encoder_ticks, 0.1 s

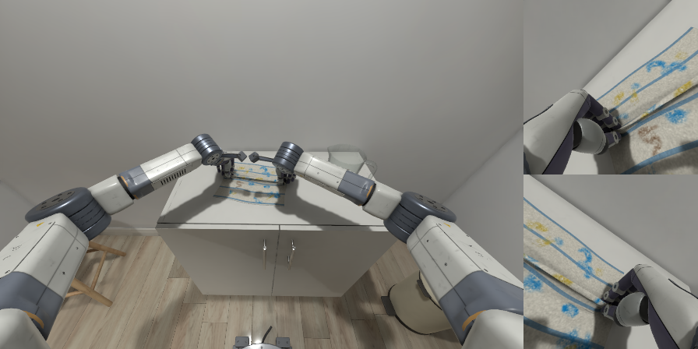R joints 65 22 -71 86 -148 83 -111, 649 -75 65, 0 0 -100, 98 -18 0, 0, tips 15 40 125, 23 51 126, 3 50 125, -13 47 121, -28 48 109. L joints 68 31 -74 81 47 -62 43, 685 130 65, 1 0 -100, -99 17 -1, 0, tips 15 -38 125, 23 -51 126, 3 -49 125, -12 -47 122, -28 -49 109. Torso joints 613. Base. Head 0 43. Camera 131 0 580, 73 0 -68, 0 -100 0
2784,2301,1237,3030,359,2988,789,0,15,40,125,23,51,126,3,50,125,-13,47,121,-28,48,109,2825,2401,1209,2967,2578,1339,2535,0,15,-38,125,23,-51,126,3,-49,125,-12,-47,122,-28,-49,109,613,0,0,2048,2048,2537

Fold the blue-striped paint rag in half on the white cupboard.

2783,2300,1235,3024,358,2984,788,0,17,60,117,20,39,121,4,46,123,-13,47,122,-28,49,109,2822,2399,1208,2960,2578,1342,2533,0,17,-59,117,20,-38,121,4,-45,123,-12,-48,122,-28,-49,109,612,0,0,2048,2048,2537
